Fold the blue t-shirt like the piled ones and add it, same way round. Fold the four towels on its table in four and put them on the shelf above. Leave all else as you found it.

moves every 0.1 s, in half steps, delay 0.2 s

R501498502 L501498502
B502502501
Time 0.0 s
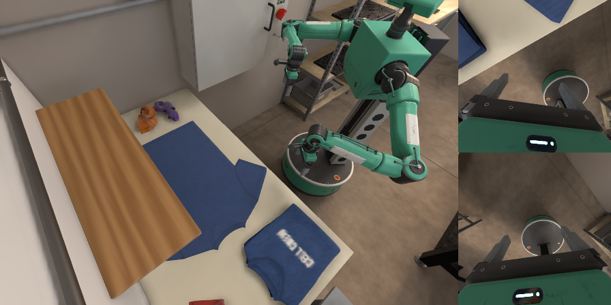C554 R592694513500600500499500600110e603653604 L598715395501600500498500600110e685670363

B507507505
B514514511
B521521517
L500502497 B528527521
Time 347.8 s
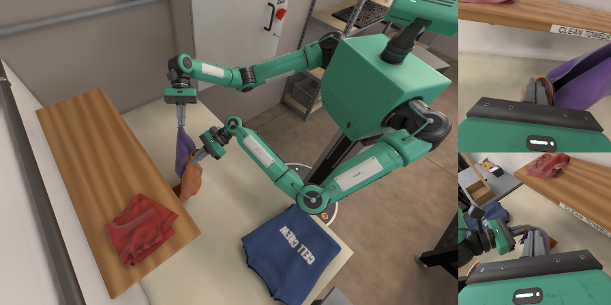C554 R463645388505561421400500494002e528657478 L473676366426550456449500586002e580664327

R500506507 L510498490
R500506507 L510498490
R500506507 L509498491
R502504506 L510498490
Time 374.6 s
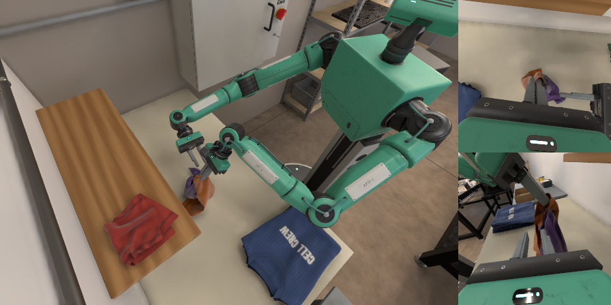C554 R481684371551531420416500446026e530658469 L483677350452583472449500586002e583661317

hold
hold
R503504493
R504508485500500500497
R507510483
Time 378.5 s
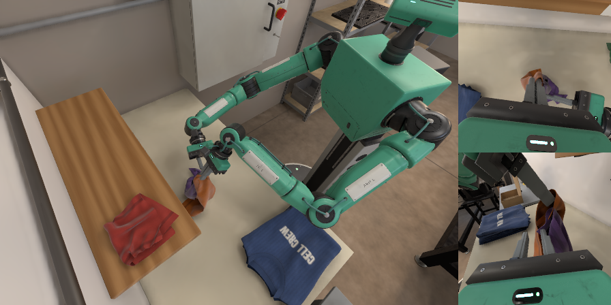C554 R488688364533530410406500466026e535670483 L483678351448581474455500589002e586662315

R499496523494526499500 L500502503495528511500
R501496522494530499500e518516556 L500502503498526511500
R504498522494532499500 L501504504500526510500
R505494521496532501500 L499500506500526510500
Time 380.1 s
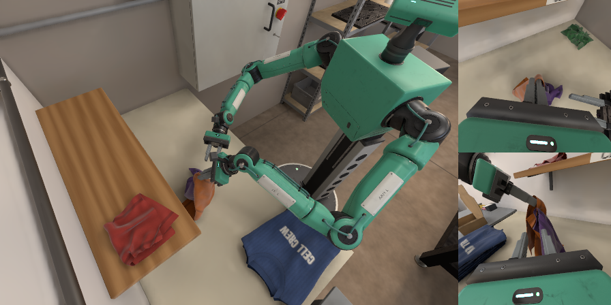C554 R489687376477520405403500524029e542671513 L481680353426567504506500600002e599665302

L503498500
R503498498
hold
hold
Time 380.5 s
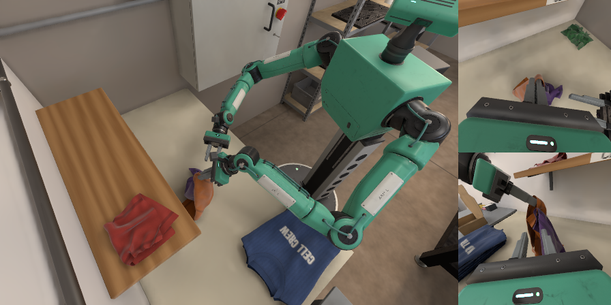C554 R489687376477520405403500523029e542671513 L481680353426567504506500600002e599665302

R503496500
hold
R503498500500500500497
R503502493e495498489
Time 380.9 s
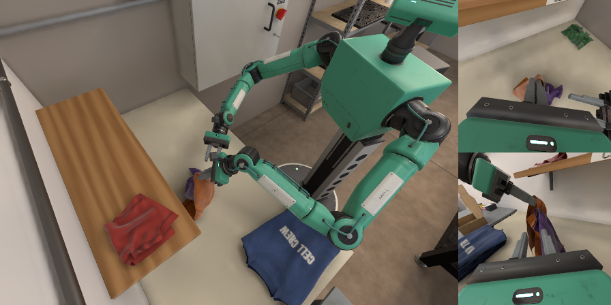C554 R489687376477520405403500523029e542671513 L481680353426567504506500600002e599665302

R504508485500500500497e494502482
R504510478e497508475
R505512476502500499497e500514473
R504510478e500514473
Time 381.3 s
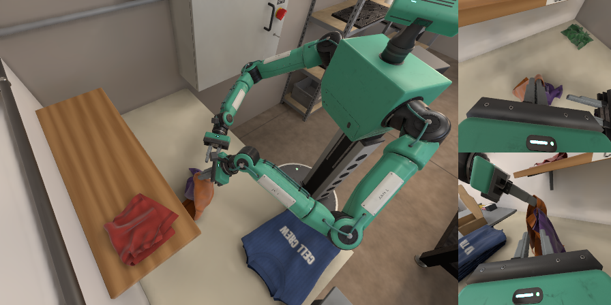C554 R489689374477520405403500523023e541671510 L481680353426567504506500600002e599665302

R503512480e501514474
R502508482e501512474
R499504486e501508477
R499502486e499508478
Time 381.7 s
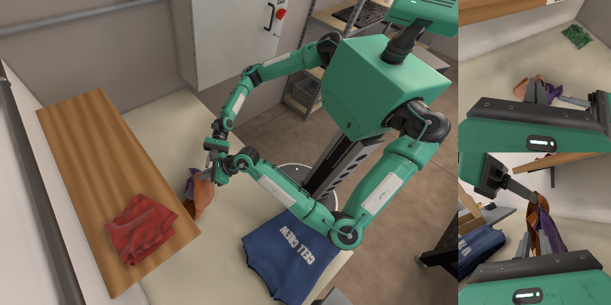C554 R489691370477521405403501523020e541673507 L482680353426567504506500600002e599665302

R501500484e499508478
R499498486e498504480
R499498486e498502480
R503498483e496502481
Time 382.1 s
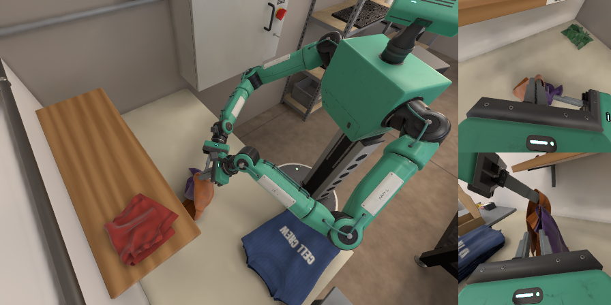C554 R489693366477521405403501523020e541674503 L482680353426567504506500600002e599665302

R503496483e496502481
R502496486e497500482
R502496486e499502481
R501496484e498504480
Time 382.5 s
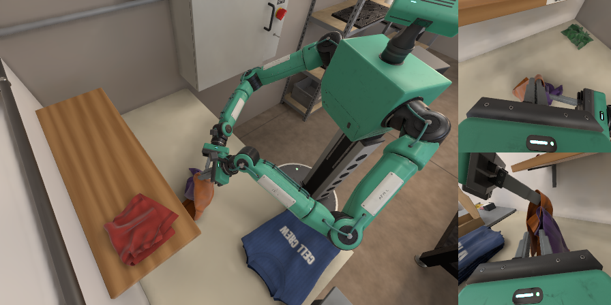C554 R488692363477521405403501523020e539674499 L481680353426567504506500600002e599665302

R499496486e499506478
R499496491e501504484
R500498497e501502492
Re501504494
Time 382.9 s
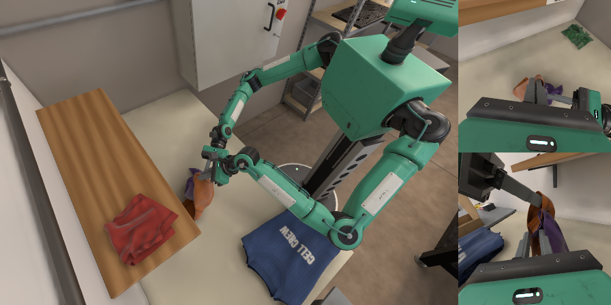C554 R487692359477521405403501523020e539674496 L481680353426567504506500600002e599665302

hold
hold
hold
hold
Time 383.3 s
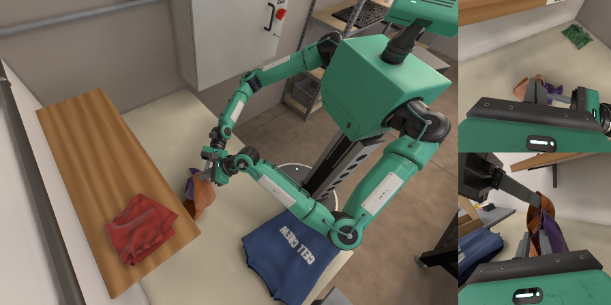C554 R487693359477521405403501523020e539674496 L482680353426567504506500600002e599665302

hold
hold
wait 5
R501500502501508502496e494492499
R506496498498512501500e498496497
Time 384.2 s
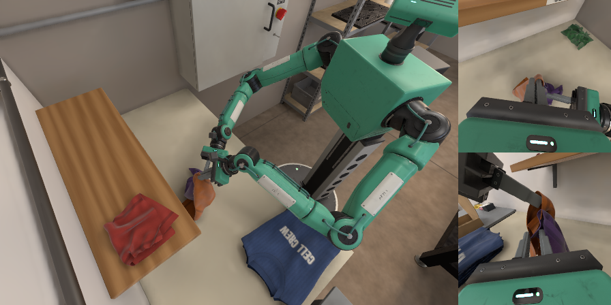C554 R487693359477521405403501523020e539674496 L482680353426567504506500600002e599665302

R511490495498514501500
R506492495498518501497
R499498498500524500500
R494498499500526500500
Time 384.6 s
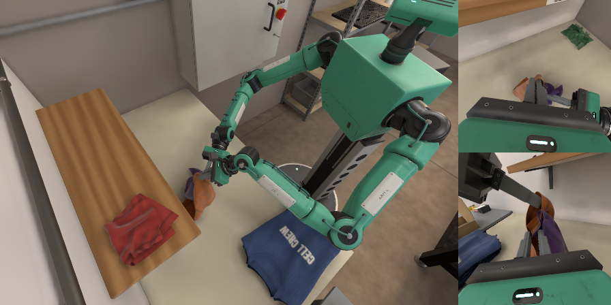C554 R488692359471520407405500530016e542677496 L481680353426567504506500600002e599665302

R493502497501522502500
R496500495500518503500
R495498494498514501500
R498500494500510500500
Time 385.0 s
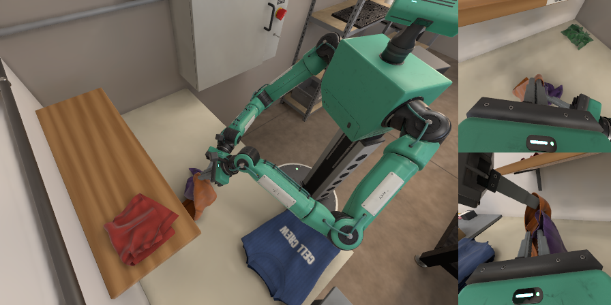C554 R487693358454521413411500547013e561697484 L482680353426567504506500600002e599665302

hold
R501498502500502500500
R501496502
hold
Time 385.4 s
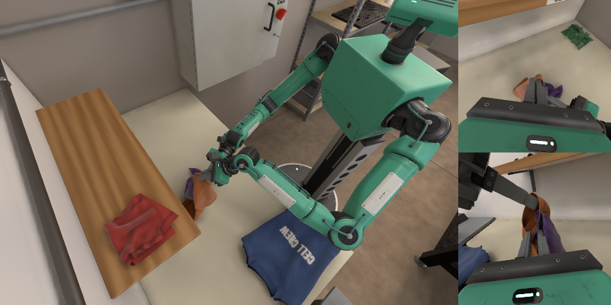C554 R486693357449521416414500552013e565700480 L482680353426567504506500600002e599665302

hold
hold
R503498500500500500496
hold
hold
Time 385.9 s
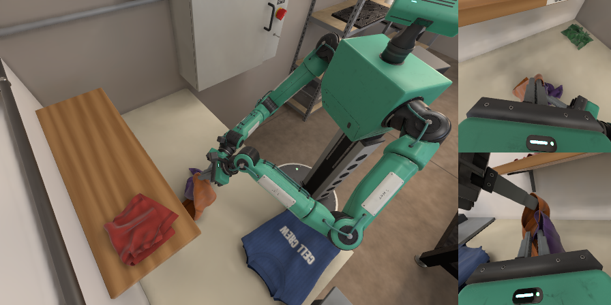C554 R486693357449520416415500552010e565700479 L482680353426567504506500600002e599665302

hold
R502498503500500500497
hold
R501498502500500500505
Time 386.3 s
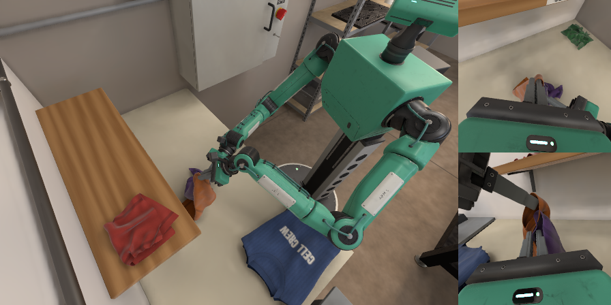C554 R486693357449521416415500552003e565700479 L482680353426567504506500600002e599665302

hold
R503496500498500501497
hold
R503498500500500500500
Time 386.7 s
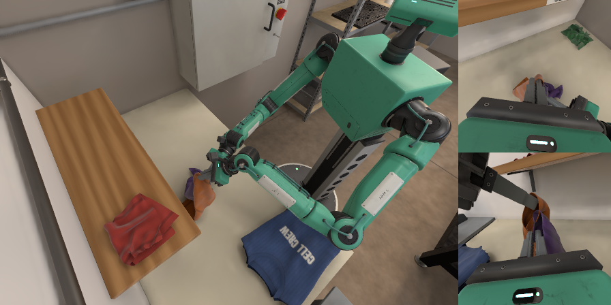C554 R486693357449521416415500552006e565700479 L482680353426567504506500600002e599665302

R501498502500500500504
R501498502500500500495
hold
hold
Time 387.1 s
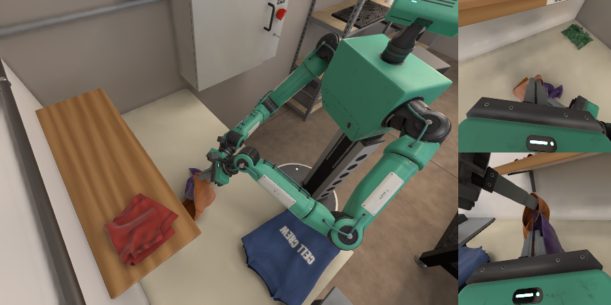C554 R486693357449520416415500552004e565700479 L482680353426567504506500600002e599665302

hold
hold
hold
hold
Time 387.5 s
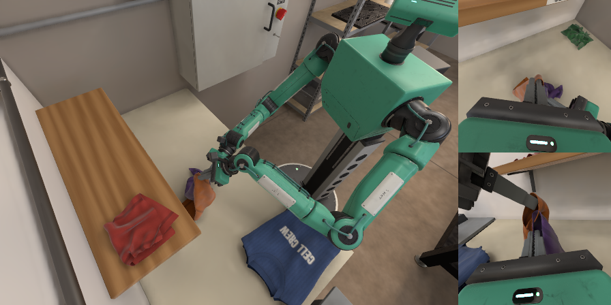C554 R486693357449520416415500552003e565700479 L482680353426567504506500600002e599665302

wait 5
R502498503
R501498504
hold
hold
hold
hold
L504496502500500500510
L506496501500500500515
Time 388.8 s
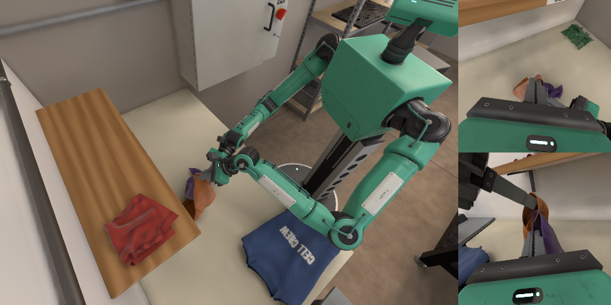C554 R486693357449520416415500552003e565700480 L482680353426567504506500600002e599665302

R503498500 L506494501
L508490501500500500503
L527472500
R501496502 L549452499500500500504
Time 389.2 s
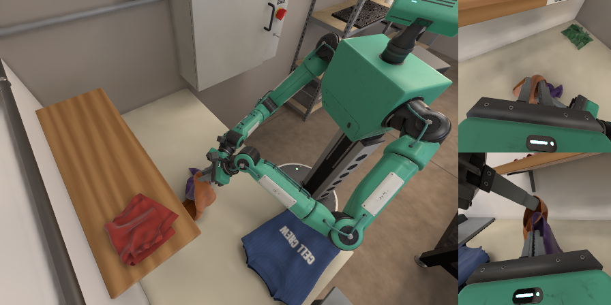C554 R486693357449520416415500552003e565700480 L482679353426567504506500600020e599665302

R503494500502498499500 L559450497500506500500e526482464
R504492502503498498500 L560460494501512502505e534482458
R502492503506494498500 L557474486501520504500
R502492503509492496500 L554484483501528504505
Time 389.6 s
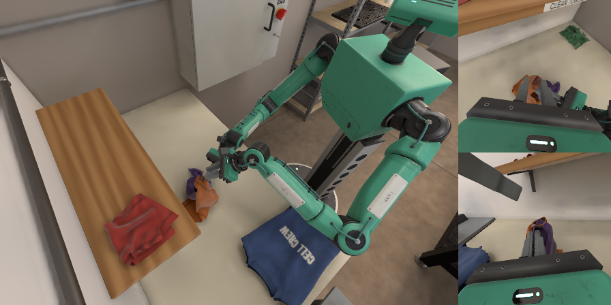C554 R486693357450521416414500551003e564699480 L492671352426567507509500600029e605662294

R502490506511492495500 L552488480502534506500
R505490506511490495500e458466520 L552490480504536505505
R504486509511490495500e456464522 L550492481504534505500
R504484512511490495500 L546492482502534506506
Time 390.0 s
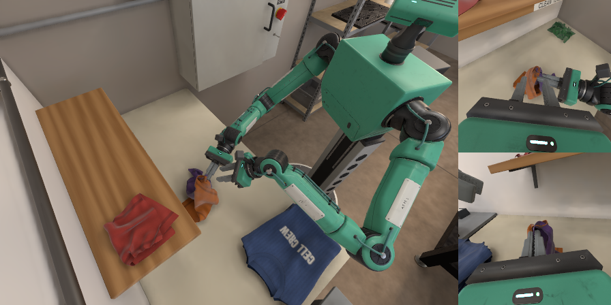C554 R486691358454527415412499548003e559696483 L502668349426564520526500597034e615660286

R505482514511492495500 L543492484502534506500
R507480513511492495500 L538492487502534506505
R505478514511490495500 L534492493504534505500
R506474515511488495500 L530490501504532505500
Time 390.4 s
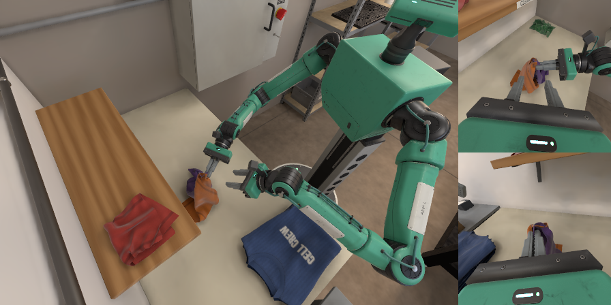C554 R487688360462537415409499541003e550688487 L513666344432560542552500585050e630655277

R508456521512482496500 L525488507505524506500
R513440528514478495500 L523488511506516508500
R515430531514478495500 L521486512506510508500
R514428529512482496500 L518488512506508505500
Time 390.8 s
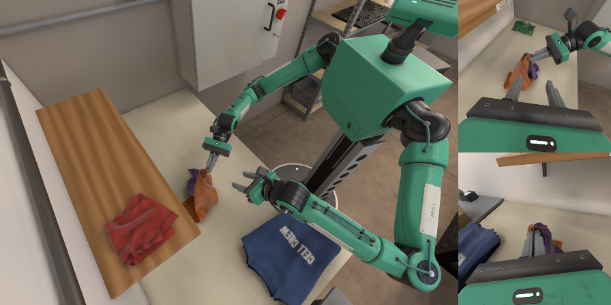C554 R488681363472546416405499531003e542678492 L518664344439556557568500573050e635655275

R512426531510482497500 L514488509506508505500
R514426529510482497500 L511490509506508505500
R514426529512482499500 L511492509506508505500
R514426529512482499500 L509490509505506506500
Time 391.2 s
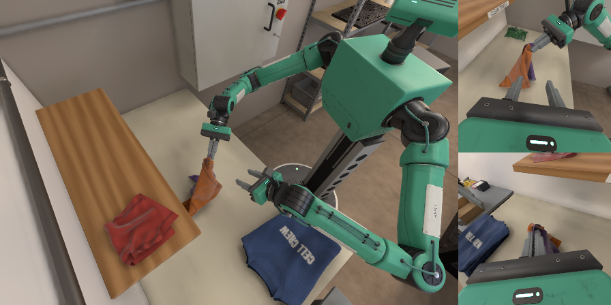C554 R490666370485554417402500518003e534667495 L522662345440550563572500569050e638656275

R514426529513480498500 L509490509504506505500
R514426529514478499500 L508492511
R514426529514478499500 L504492512504504502500
R514426529513480501500 L502490513504504502500
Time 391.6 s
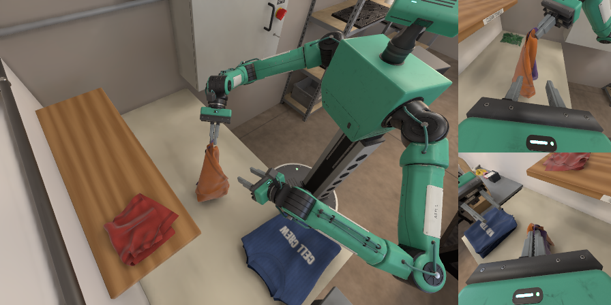C554 R493650375497561421400500504003e529656496 L523661347442546567576500565050e639657275

R514426529513480501500 L501492512502504503500
R514432527513480501500 L499492513502504503500
R510456517
R503484508504496499500 L501496504
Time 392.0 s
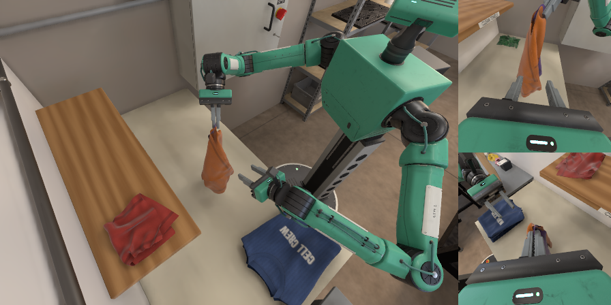C554 R496635381508569428401499489003e524644494 L523659349443543570577500563050e638658276

R502496503 Le496494498
hold
hold
hold
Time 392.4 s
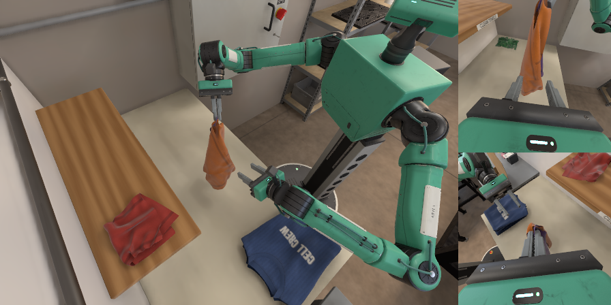C554 R497631383511571431401500485003e523642493 L523659350443542570578500563050e638657276

hold
L502498503
hold
hold
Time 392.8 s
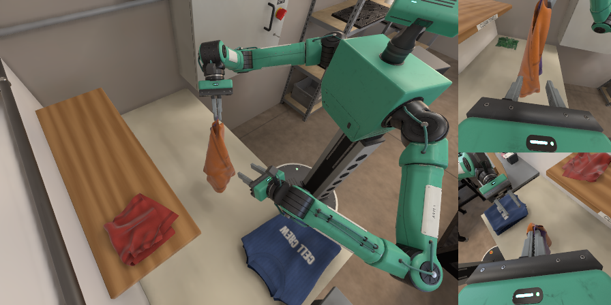C554 R497631383511571431401500485003e524642493 L523659350443542570578500563050e638657276

L502498503
hold
hold
hold
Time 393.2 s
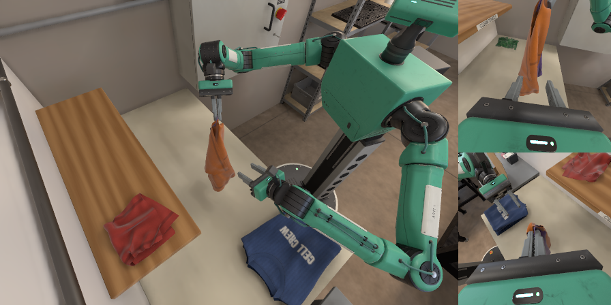C554 R497631383511571431401500485003e524642493 L523659350443542570578500563050e638657276

hold
R502498503
hold
hold
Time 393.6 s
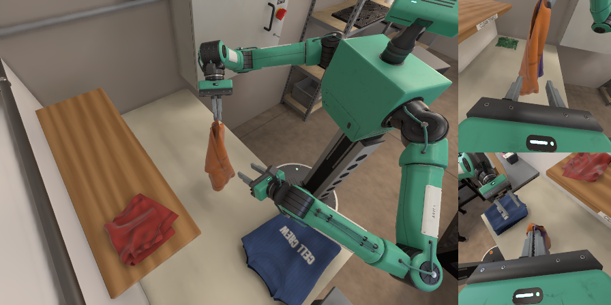C554 R497631383511571431401500485003e524642493 L523659350443542570578500563050e638657276

hold
hold
hold
hold
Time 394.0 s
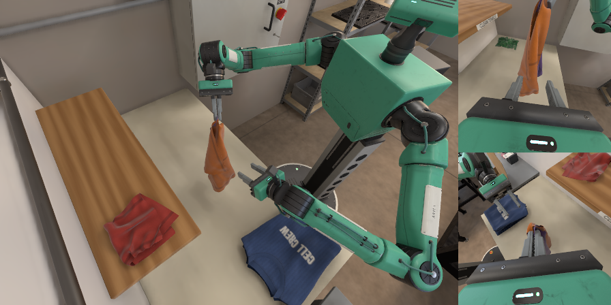C554 R497631383511571431401500485003e524642493 L523659350443542570578500563050e638657276

hold
hold
hold
hold
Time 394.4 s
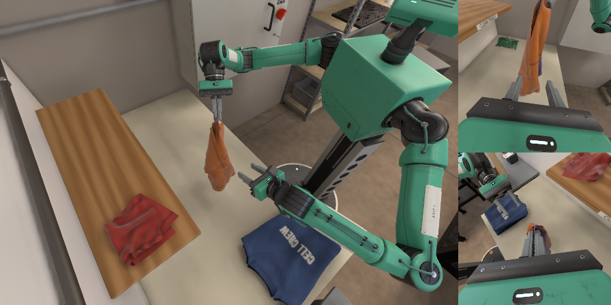C554 R497631383511571431401500485003e524642493 L523659350443542570578500563050e638657276

hold
hold
hold
hold
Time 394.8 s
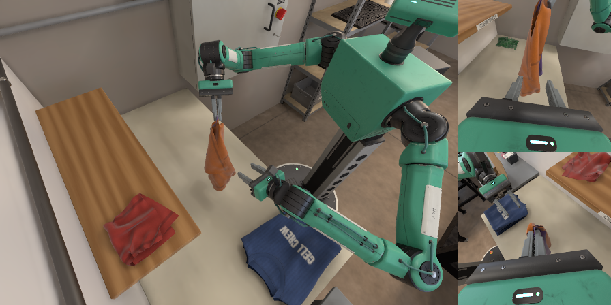C554 R497631383511571431401500485003e524642493 L523659350443542570578500563050e638657276

hold
hold
hold
hold
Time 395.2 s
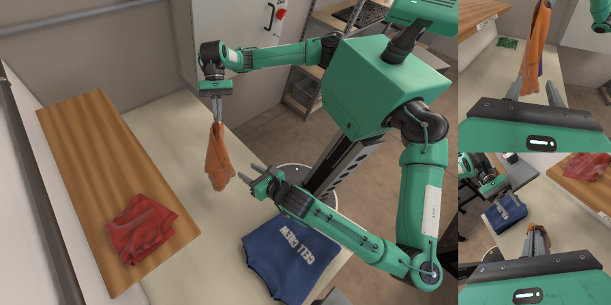C554 R497631383511571431401500485003e524642493 L523659350443542570578500563050e638657276

hold
hold
hold
L496540505502502503508
L493582507504502505516
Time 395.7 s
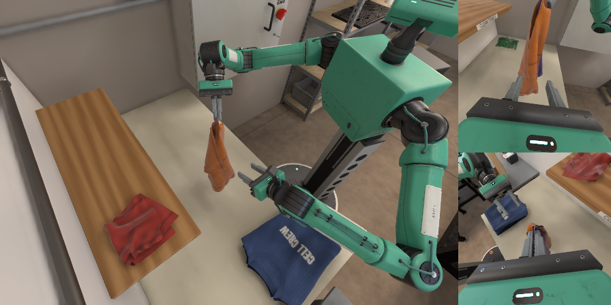C554 R497631383511571431401500485003e524642493 L523659350443542570578500563050e638657276

L491602509505500504500
R501498502 L493598510506500505506
L492598513506500505500
L493598515506500505505e505556538
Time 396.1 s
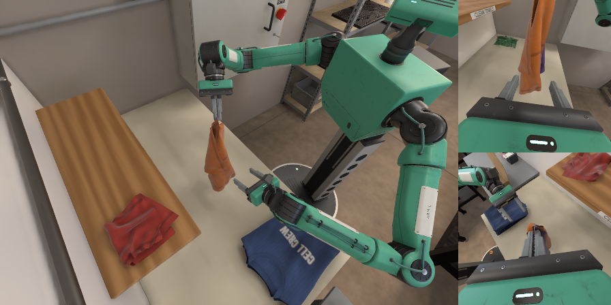C554 R497631383511571431401500485003e524642493 L521675351443539572578500562072e640668281

L492596516506498505500e503556542
L493590515506498505500e502556543
L497556512
L499518506501500502500
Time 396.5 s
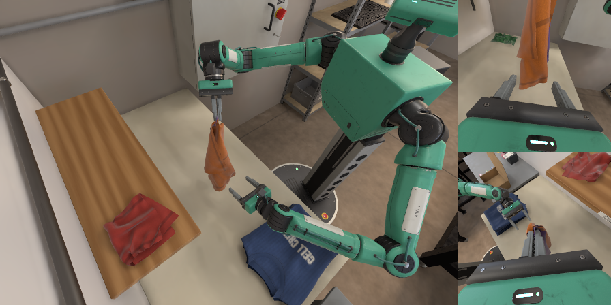C554 R497631383511571431401500485003e524642493 L519697354441533574578500562077e642680289

hold
hold
hold
hold
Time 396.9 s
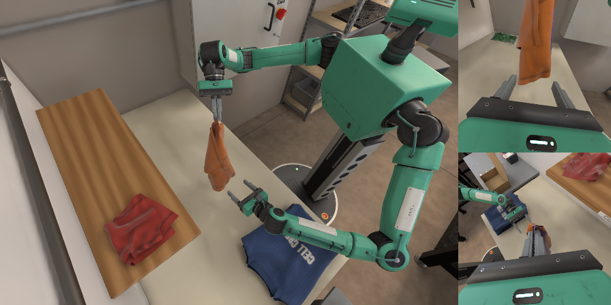C554 R497631383511571431401500485003e524642493 L519702355441531574578500562077e642682291

hold
hold
hold
R502496503500508490500 L504496499
R502496503503518480500 L506494498
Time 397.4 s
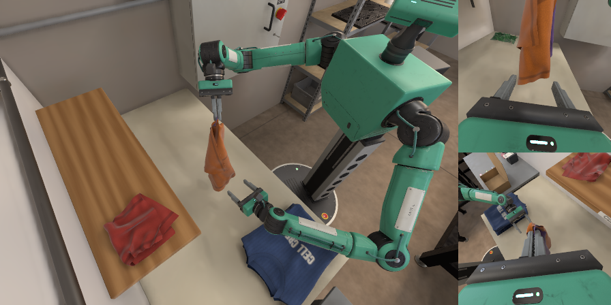C554 R497631383511571431401500485003e524642493 L519701355441531574578500562077e642682291

R504496505505522476500 L508494497
R504496505504524475500 L508494497499500498500
R502496506502524476500 L506494498
R502496506504522478500 L506494498
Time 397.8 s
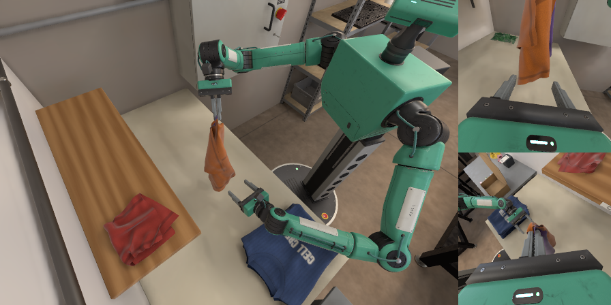C554 R497631383512571431401514498003e523642493 L520701354441531574578500562077e643681290

R502494506505522476500e497490500 L506494498
R502494503504524475500 L506494498
R501496504504524475500 L506494498
R502496506504522475500 L508494497497500500500
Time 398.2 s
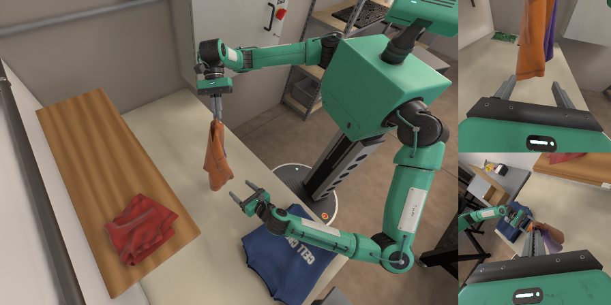C554 R497630384512572431406531516003e523641493 L521700353441532574578500562077e643680289

R504496505505522476500 L508494497
R504496505505522476500 L506494498
R504494505504522478500 L506494498
R502494506502524476500 L505494496
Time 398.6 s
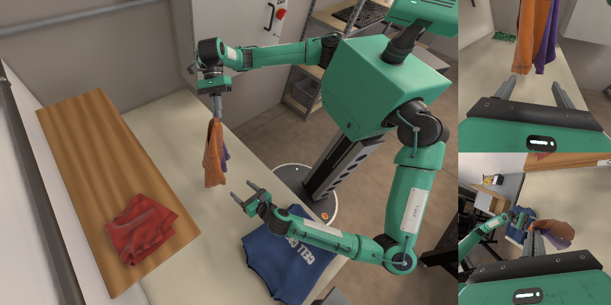C554 R497630384514572432418546532003e523640493 L522699353441533574578500562077e644679288

R502496506504524475500 L506494498499500498500
R502496503505522476500 L506494498
R502494503505522476500 L506494498
R504494505504522478500 L508494497
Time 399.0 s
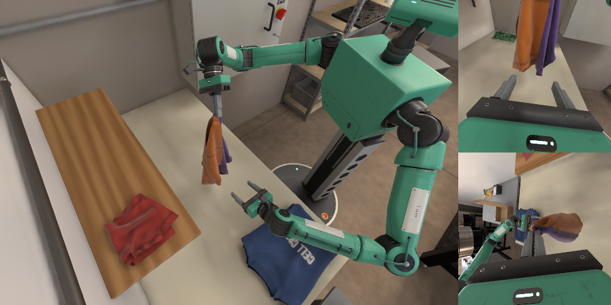C554 R497629385515572432434559547003e523640494 L523698352441533574578500562077e645678287

R502496506502524476500 L508494497
R502496506504524475500 L506494498
R504496505504522475500 L506494498499500498500
R504494505505522476500 L505494496
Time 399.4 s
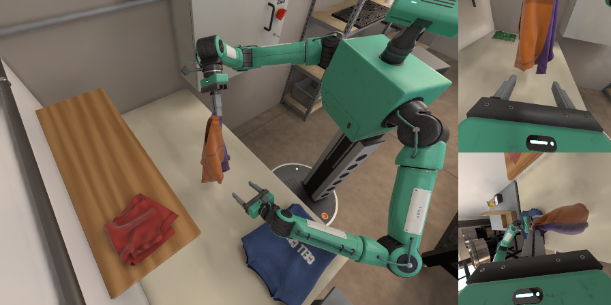C554 R497629386516571431455567559003e523640494 L524697351441533574578500562077e646678286

R502496503505524476500 L505494496
R501496504504522478500 L506494498
hold
R502496503499504496500
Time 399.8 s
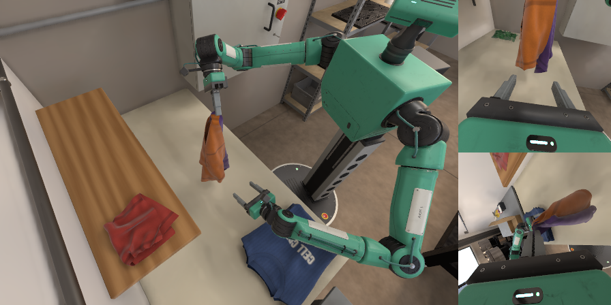C554 R497628386517571432478570567003e523640494 L525697350442534574578500562077e647677285

hold
hold
hold
hold
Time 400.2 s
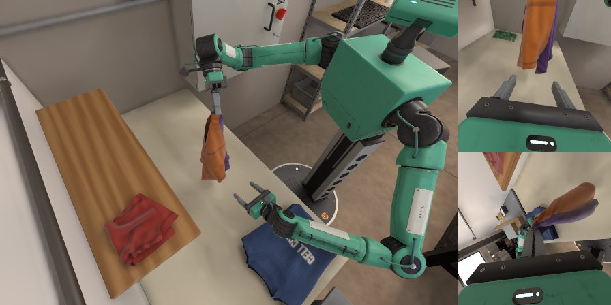C554 R497628386517570431483571568003e523640494 L525696350442534574578500562077e647677285

hold
hold
hold
hold
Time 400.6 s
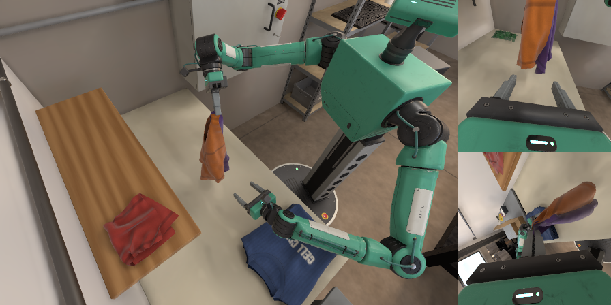C554 R497628386517570431483571568003e523640494 L525696350442534574578500562077e647677285

hold
hold
hold
hold
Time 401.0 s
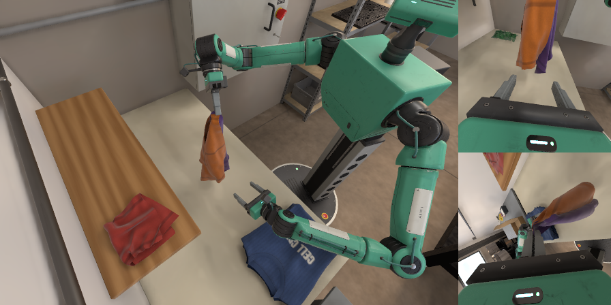C554 R497628386517570431483571568003e523640494 L525696350442534574578500562077e647677285

R502498503502502499500 L502494503500498500494
R502498503503506493500 L509472513498488501500
R502498503502512489500e500494503 L516450523497478500494
R504496502502516486500 L519438530500474500500
